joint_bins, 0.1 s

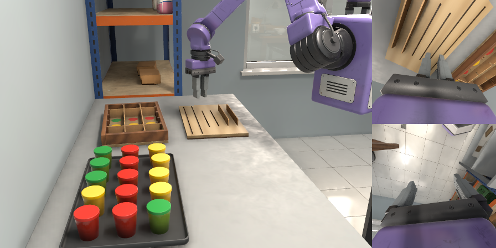R joints 169 -20 -41 109 50 -91 -19, 383 -398 301, 0 0 -100, 0 100 0, 94. L joints 150 -12 -22 113 43 -53 -24, 457 338 100, 1 0 -100, 4 100 0, 20. Torso joints 675. Base. Camera -525 1014 425, 79 -50 -35, -53 -85 -1

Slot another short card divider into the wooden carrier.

128 128 128 128 128 128 128 255 136 129 137 137 122 135 122 54 128 128 128 128
